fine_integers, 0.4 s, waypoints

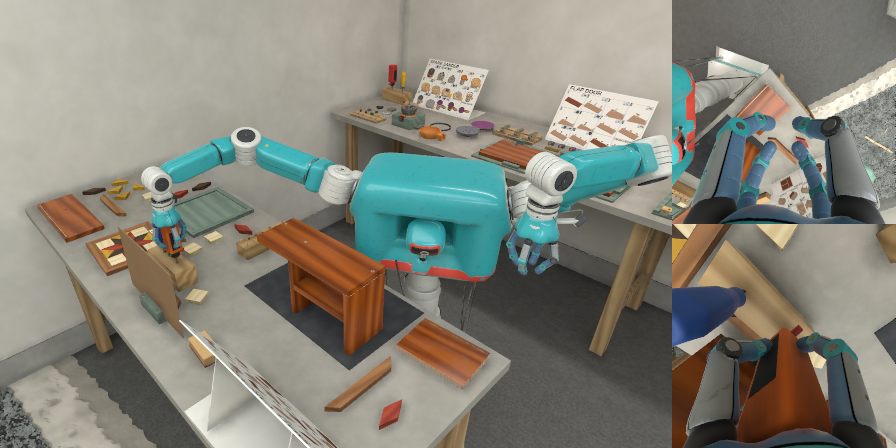R 238 -759 147, -1 0 -100, 51 86 0, 35, tips 0 -26 122, 26 0 122, 0 23 122, -22 0 122. L 383 242 349, 1 0 -100, 44 90 0, 29, tips 0 21 123, 22 0 123, 0 -21 123, -22 0 123. Base. Camera 1287 78 967, -82 -24 -52, -27 96 -2
23829,-75862,14734,-8270,-30223,28,3484,0,-2550,12182,2641,0,12219,0,2274,12236,-2190,0,12196,38272,24161,34888,7030,30506,-10,2944,0,2149,12287,2167,0,12320,0,-2135,12335,-2171,0,12332,0,0,0

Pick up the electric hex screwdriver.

23656,-75885,17948,-8280,-30217,24,1984,0,778,9952,-1790,0,8577,0,-2187,8285,2070,0,8318,38261,24155,34894,7031,30506,-9,2926,0,2120,12293,2188,0,12324,0,-2146,12332,-2192,0,12336,1,0,0
